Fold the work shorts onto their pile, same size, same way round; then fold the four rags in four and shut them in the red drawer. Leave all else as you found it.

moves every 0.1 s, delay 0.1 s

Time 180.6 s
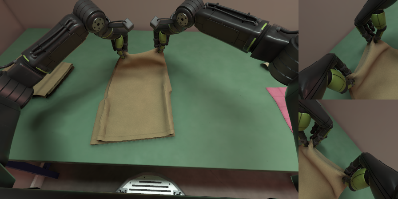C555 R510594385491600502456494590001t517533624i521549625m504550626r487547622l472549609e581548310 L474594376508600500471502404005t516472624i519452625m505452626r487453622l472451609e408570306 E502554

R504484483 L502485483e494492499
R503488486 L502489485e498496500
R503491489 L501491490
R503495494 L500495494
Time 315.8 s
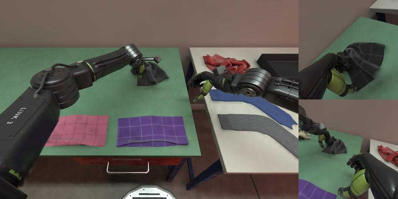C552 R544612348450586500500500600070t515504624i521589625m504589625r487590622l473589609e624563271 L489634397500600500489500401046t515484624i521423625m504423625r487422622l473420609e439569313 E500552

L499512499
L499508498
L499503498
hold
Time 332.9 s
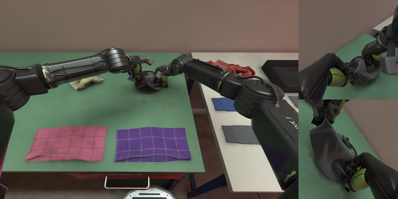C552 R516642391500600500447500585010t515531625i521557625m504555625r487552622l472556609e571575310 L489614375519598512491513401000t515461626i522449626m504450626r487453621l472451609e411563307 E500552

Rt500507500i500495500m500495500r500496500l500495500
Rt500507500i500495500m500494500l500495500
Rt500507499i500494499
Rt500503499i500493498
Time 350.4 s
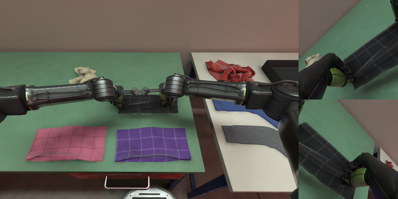C552 R518639357504600494493506600000t518540625i522553626m504547625r487547622l472549609e587572305 L466639352500600494500494400000t515461626i522448626m504450626r487453621l472451609e399569298 E500552

R502506509503503503500 L500506509503500500500
R501505507503502502500 L500504507503500500500
R501503505502502501500 L499502504
R501501503 L500500502502500500500
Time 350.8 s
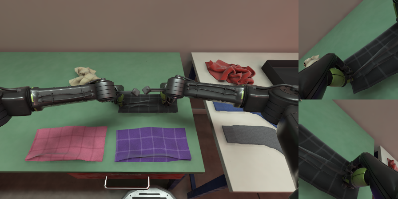C552 R518641360500600497496503600000t518540625i522553626m504547625r487547622l472549609e587575305 L466641356500600497500497400000t515461626i522448626m504450626r487453621l472451609e400570298 E500552

R501500501501500500500
hold
hold
Rt498515494i498489496m501497498r500501500l500501500 Ll500499500
Rt497504498i499500499m500508501r499509501l497509502 Lt501492497i499502499m500495500r499491502l497492502
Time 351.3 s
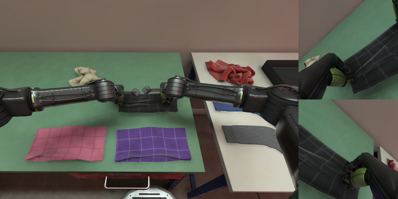C552 R518641361500600498496502600000t518540625i522553626m504547625r487547622l472549609e587575305 L466641356500600498500498400000t515461626i522448626m504450626r487453621l472451609e400571299 E500552

R501499499t497482501i499521501m500527503r498527503l498524503 L500500498t500514500i500482501m500483501r498475503l497479503
Rt497470501i500535500m500538502r498539501l500538500 Lt500527500i500473500m500467500r500468502l500466500
R500499499t498466500i499528500m500529500r501532499 L500500499t501529500i499472499r500474499
R499499498t499477499i499517498 Lt501529498i499485499m500483499r502486498
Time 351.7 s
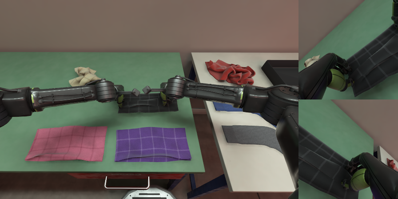C552 R519641361500600498497502600042t515520626i522578628m504577628r485578624l470579612e587575305 L466641356500600498500498400031t515475625i522429627m504428626r486426624l470425612e399571298 E500552

Ri499507498m500508498r502507498l502508498 Lt501521496i499491499m500493499r501493498l502493498
Lt500516496r501496499
Lt499507498m500496500
Lt499499502i500501500m500501500r500503500l500503500
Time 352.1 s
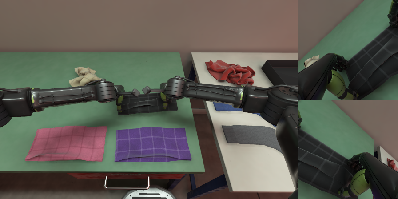C552 R518641361500600498496502600070t515504625i521589625m504588625r487589622l473590609e587575304 L466642356500600498500498400069t516500622i521416626m504416625r487416622l473414609e400571298 E500552

Lt500487503i500506500m500504500r500507500l500507500
Lt501477502i500510499m500506499
Lt500496501i500498500m500499500r500497500l500496500
Lt500501500i500502500m500501500r500498500l500497500
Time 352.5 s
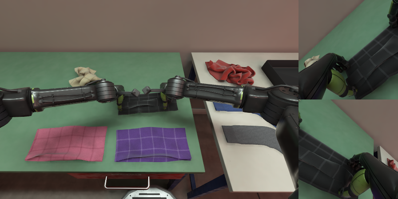C552 R518641360500600498496502600071t515504625i521589625m504589625r487590622l473590609e587575304 L466642356500600498500498400049t516486625i521423625m504420625r487421622l473420609e400571298 E500552

Lt500494499i500508499m500506500r500509500l500509500
L500499498t501486498i500513498m500509499
R500499498 Lt500491499i500507499m500506500
R500499497 L500499497t500497500i500504500m500505500r500507500l500506500
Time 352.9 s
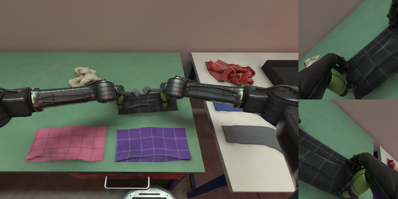C552 R518641360500600498496502600071t515504625i521589625m504589625r487590622l473590609e587575304 L466642356500600498500498400036t516479624i521431624m504425624r487428622l472426609e399571298 E500552

R500499497 L500499497r500506500l500505500
R501499497e500497501 L500499497t500502500m500503500l500505500
R501499497 L500499497i500502500m500503500r500504500l500504500
R500499498 Ll500503500
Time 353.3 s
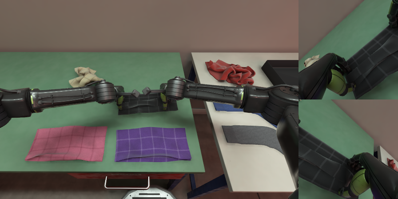C552 R518642359500600498496502600071t515504625i521589625m504589625r487590622l473590609e587575304 L466642355500600498500498400034t516480624i521433624m504429625r487435622l472432609e399571298 E500552

R500499497 L500499498
R500499497 L500499497i500500501r500501500l500502500
R500499497 L500499497r500501500
R500499497 L500499497
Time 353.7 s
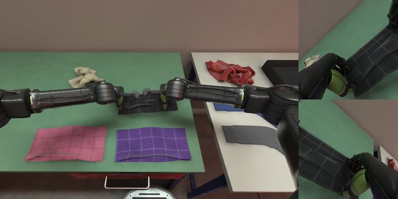C552 R518642359500600498496502600071t515504625i521589625m504589625r487590622l473590609e587574304 L466642354500600498500498400033t516481624i521434625m504431625r487437622l472435609e399571298 E500552

L500499497t499500501i500501500r500501500
R500499497 Ll500501500
R500499497 L501499497m500501501r500501500
R500499497 Lt500499500i500501500m500502501r500502500l500501500
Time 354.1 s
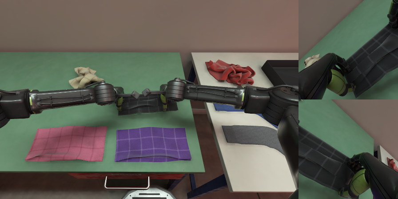C552 R518642358500600498496502600071t515504625i521589625m504589625r487590622l473590609e588575304 L466642353500600498500498400033t515481625i521434625m504431625r487438622l472436609e399571297 E500552

L500500497i500502500m500502500l500502500
R501500498 Lt500498500m500502500r500502500
R501500498 Li500502500
R500499498 Lm500501500r500501500l500501500
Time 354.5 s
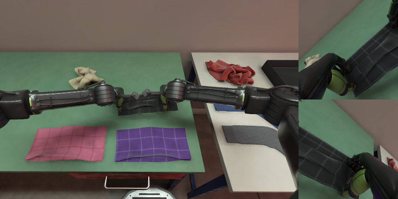C552 R518642357500600498496502600071t515504625i521589625m504589625r487590622l473590609e588575304 L466642353500600499500499400030t515479624i521436625m504433625r487440622l472438609e398571297 E500552

Lt500498500i500502500m500502500r500502500l500501500
Ll500502500
Li500502500
Lt500498500i500502500m500501500r500501500
Lm500501500r500501500l501501500
Lt500498500i500502500m500502500r500502500
Lt500498500l500502500
Lt500498500i500502500m500502500
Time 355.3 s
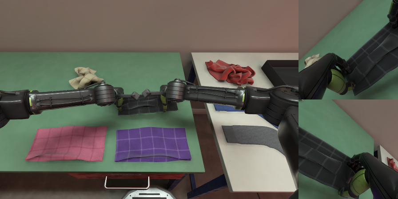C552 R518642357500600498496502600071t515504625i521589625m504589625r487590622l473590609e588575304 L466642353500600498500498400024t515477625i521439626m504437625r487444622l473441609e398571297 E500552

Lt500497500i500502500r500501500l500502500
Li500502500m500502500r500502500
Lt500497500i500503500l500502500
Lm500502500r500502500
R500498499 L500499498t500497499i500503499m500502500r500502500l500502500
R500496500 L500498498i500503499m500502500r500502500l500502500
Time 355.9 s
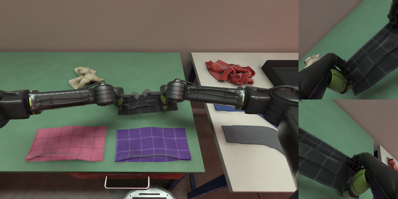C552 R518642357500600498496502600071t515504625i521589625m504589625r487590622l473590609e588575304 L466642353500600499500499400018t515474625i521441626m504440625r487446622l472444609e398571297 E500552

R500495500 L500497499m500502500
hold
R501498499
L501498499
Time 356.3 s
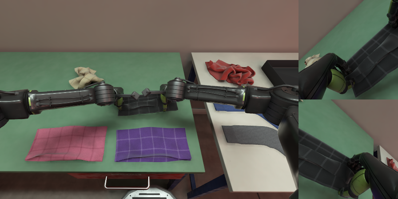C552 R518641357500600498496502600071t515504625i521589625m504589625r487590622l473590609e588574304 L466641353500600498500498400014t516472624i521444625m504442625r487448622l472446609e398571297 E500552

hold
Lt500499500r500501500
hold
L501499499
hold
L501499499
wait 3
R500499500t500503500i500496500m500496500r500497500l500498500 Ll500501500
R500499502t500504500i500494500m500495500r500495500l500496500 L500499500t500496500i500503500m500501500
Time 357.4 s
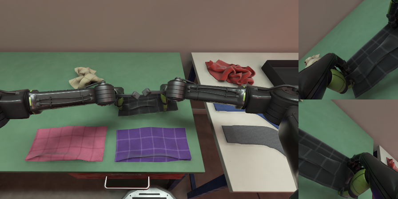C552 R518641357500600498496502600071t515504625i521589625m504589625r487590622l473590609e588574304 L467641353500600498500498400013t516471624i521444625m504442625r487449622l472446609e398571297 E500552

R501499503m500495500l500497500 L500499501t500491498i500505499m500503499
R501499502t500504500i500494500m500495500r500495500l499500499 Lt501486496i500508497m500504498
R501499502t500504500i500495500m500495500r500495500l499503498 Lt501487496i500508497m500505498r500502500l500501500
R500499502t500504500i500495500m500495500r500495500l499503498 L500498500
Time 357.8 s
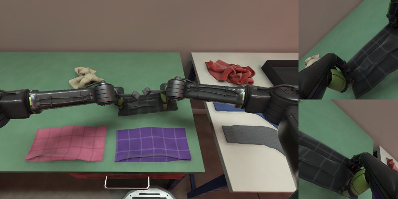C552 R518641359500600498496502600061t515508625i521583625m504584625r487585622l474583611e588574304 L467641353500600498500498400005t516466623i521447625m504444625r487449622l472447609e399571297 E500552

R500499502t500504500i500495500m500495500r500495500l499508498 Li499506498
R501499502t500504500i500495500m500495500r500495500 L500499501i499507498l501501500
R501499502t500504500i500495500m500495500r500495500
R501499503t500504500i500495500m500495500r500495500 L501499500t501489497m500503500r500501500l500501500
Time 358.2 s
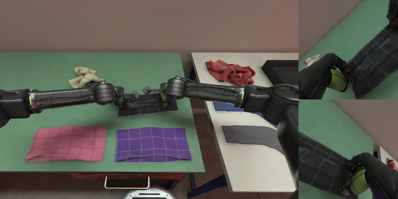C552 R518641360500600498496502600050t515512625i521577625m504577625r487578622l473588610e587574305 L466641354500600498500498400004t516465623i521447625m504446624r487451622l472448609e399571298 E500552

R501499502t500504500i500496500m500495500r500495500 L501499500l500501500
R501498502t500505500i500496500m500495500r500494500 L500499500t501488497i499508497l500501500
R501499502t500505500i500496500m500495500r500495500 L500499500m501504498r500501500l500502500
R500499502t500505500i500496500m500495500r500495500 Lt501487496i499509497r500501500
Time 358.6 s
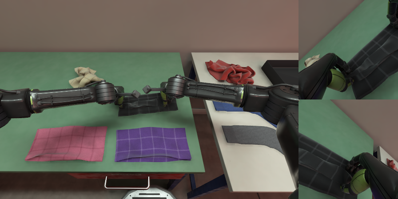C552 R519641361500600498496502600039t515517625i521571625m504571625r487572622l472590609e587574305 L467641354500600498500498400003t516465624i521447625m504446625r487451622l472449609e399571298 E500552

Rt500505500i500496500m500495500r500494500
Rt500505500i500496500m500495500r500494500 Lm500504499r500501500
Rt500505500i500496500m500495500r500494500
R501499499t500505500i500496500m500495500r500494500
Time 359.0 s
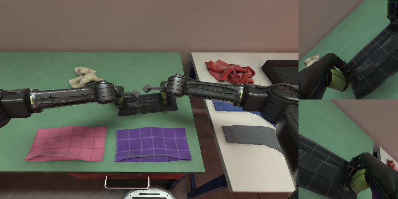C552 R519641362500600498496502600026t515524625i520566625m504564625r487564622l472590609e587574305 L467641354500600498500498400003t516465624i521448626m504446625r487453622l472451609e399571298 E500552

Rt500505500i501496500m500495500r500494500 Lt501486496i499509497m500504498
Rt500505500i501495500m500495500r500494500
Rt500505500i500495500m500495500r500494500 Li499510497
Rt500505500i500495500m500495500r500494500 Lm500505498
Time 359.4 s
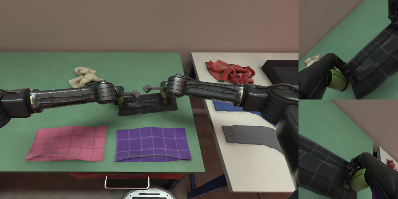C552 R519641362500600498496502600015t515529625i521560625m504558625r488557622l472590609e587574305 L467641354500600498500498400003t516465624i520448626m504447625r487453622l472451609e399571298 E500552

Rt500505500i500495500m500495500r500494500 Lt501485495
Rt500505500i500495500m500495500r500494499 Li500511496
Rt500505500i500495500m500494500r500494499 Lt501484495
Rt500506500i500495500m500494500
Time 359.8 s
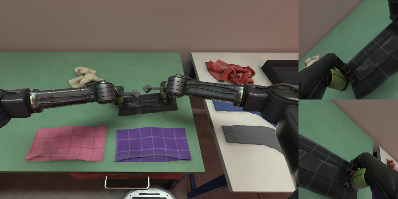C552 R519641362500600498496502600005t515534625i521555626m504553626r488551622l472590609e587574305 L467641354500600498500498400003t516466624i521448626m503448625r487453622l472451609e399571298 E500552

Rt500506499i500494499r500498500
Rt500508499i500494499m500496499 Lm501505498
Rt500508498i499497499
Rt500514496i499495498m501495497
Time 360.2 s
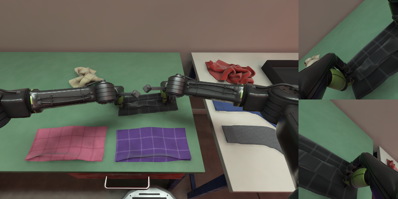C552 R519641362500600498496502600000t515535626i522551626m504550627r488547621l472590609e587574305 L467641354500600498500498400003t516466625i522448626m504448625r487453622l472451609e399571298 E500552

R500498500t501520494i499492497m501493497 L500498500
R500495501t501521493i499491496m501492496 L500494502
R500491504 L500489505
R500486506501500500500 L501484508
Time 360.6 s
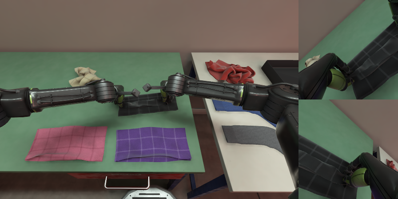C552 R519639363500600498496502600000t515538626i521551626m504550627r488547621l472590609e587573305 L466639356500600498500498400003t516466625i522449626m504448625r487453622l472451609e399570298 E500552

R500483507 L501480510501500500500e502488505
R499482507501500500500 L501479511
R499483507e498489504 L500481510501500500500
R500487506 L500485507
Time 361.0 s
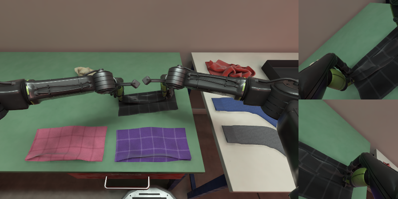C552 R518632367500600499497501600000t515538626i521551626m504550627r488547621l472590609e586569307 L466631360500600499500499400003t516466625i522449626m504448625r487453622l472451609e400565300 E500552

R500491504 L501489504
R500495501 L501494501
hold
hold
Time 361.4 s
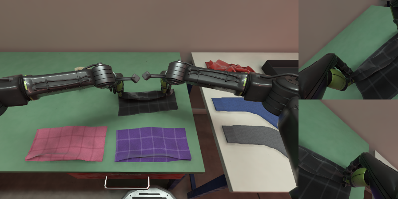C552 R518630368500600499497501600000t515538626i521551626m504550627r488547621l472590609e586568307 L467628362500600500500500400003t516466625i522449626m504448625r487453622l472451609e400564300 E500552

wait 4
R500495503 L500495504
R500491507 L500490510
R500487512501501500500 L501486516
R501487516501502500500 L501485520
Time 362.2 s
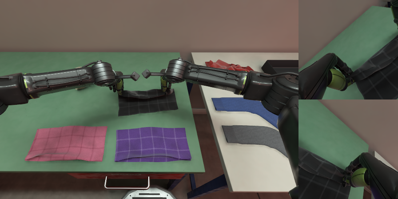C552 R518628370500600499497501600000t515538626i521551626m504550627r488547621l472590609e585567308 L466627364500600500500500400003t516466625i522449626m504448625r487453622l472451609e400564301 E500552

R501489517 L500487522
R500491517500501500500 L500490522e513493509
R500494518 L500493522
R501497518501501500500 L500496522501500500500
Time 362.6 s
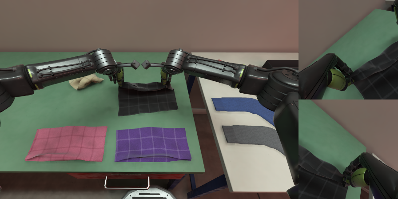C552 R518624379500600500499500600000t515538626i521551626m504550627r488547621l472590609e580565310 L466622375500600500500500400003t516466625i522449626m504448625r487453622l472451609e406560305 E500552

R501502518 L500501523502500500500
R500505518502501500500 L501504524
R500507518 L500507523502500500500
R500509518502500500500 L500509522502500500500
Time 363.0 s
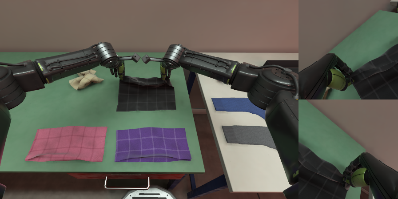C552 R518625387500600501500499600000t515538626i521551626m504550627r488547621l472590609e574567311 L466623386500600501500501400003t516466625i522449626m504448625r487453622l472451609e412562308 E500552

R501511517503500500500 L500510521503500500500
R501512515503500500500 L500511520503500500500
R500513513503500500500 L500514518504500500500
R500514513504500500500 L500517517504500500500
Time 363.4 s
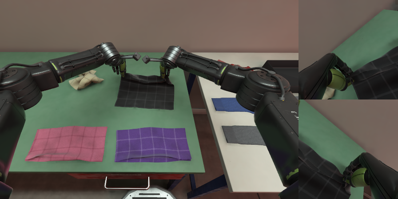C552 R518630394500600504500496600000t515538626i521551626m504550627r488547621l472590609e570569312 L466628395500600504500504400003t516466625i522449626m504448625r487453622l472451609e418565309 E500552

R500516510504500500500 L500519515504500500500
R501516508503500500500 L500519512
R501513505503500500500 L500515508503500501500
R500509502 L500511505
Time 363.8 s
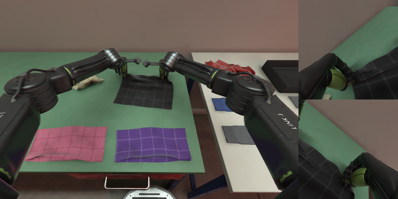C552 R518638400500600509500491600000t515538626i521551626m504550627r488547621l472590609e563574311 L466637403500600508500508400003t516466625i522448626m504448625r487453622l472451609e427572310 E500552

L500506501
hold
hold
R501500499
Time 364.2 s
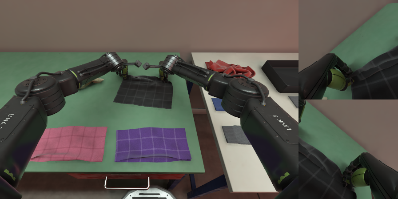C552 R518639401500599510500490599000t515538626i521551626m504550627r488547621l472590609e562575311 L466640404500599510500510401003t516466625i522448626m504448625r487453622l472451609e429573311 E500552

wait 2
R500499498
Rt501518493i499491497m501493496
Rt501509496i500499499m500501498r500504500l500498501 Lt500492497i499502499m500497500r499492501l498493501
Rt500491499i501516502m500515500r499520502l500495501 L500498499t499507500i499484502m500489500r498479501l497481502
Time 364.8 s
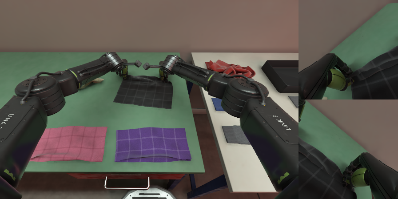C552 R518640401500599510500490599000t515538625i521551626m504550627r488547621l472590609e562575311 L466640404500599510500510401003t516466625i522448626m504448625r487453622l472451609e429573310 E500552

Rt500479499i500525500m500527499r499526501l501489501 Lt499518500i500476500m500479500r500473500l500471500
Rt500475500i500523500m500523500r499529501l500495500 Lt499521500i499477499m500482500r501480500
R500498498t500483500i500515499m500512499r500516500l500497499 L501498498t500514500m500487500r502492499
Ri500506499m500506499r501506499l500500499 Li499493499m500492500r501493499l502495499
